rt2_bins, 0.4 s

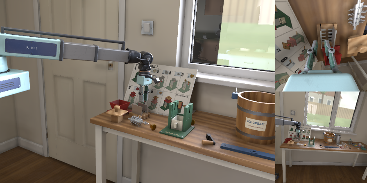R 577 -527 106, 0 0 -100, -95 31 0, 22. Base. Camera -742 -1102 540, 87 41 -26, 43 -90 3

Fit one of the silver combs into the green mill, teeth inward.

0 128 128 124 128 129 128 196 128 128 128
